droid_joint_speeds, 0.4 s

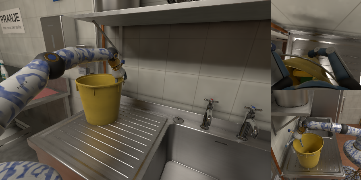R joints -71 62 -57 43 60 57 101, 514 619 1102, 34 48 -81, 44 -84 -32, 142, tips 0 -112 126, -12 -8 121, -98 57 126. Torso joints 578. Camera 344 -239 1356, 28 90 -33, 96 -29 3

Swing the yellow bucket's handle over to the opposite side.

[-0.04, -0.08, -0.01, 0.04, -0.04, 0.04, 0.01, 0.00, 0.000, 0.000, 0.000, 0.000, 0.000, 0.000, 0.000, 0.000, 0.000, 0.000]
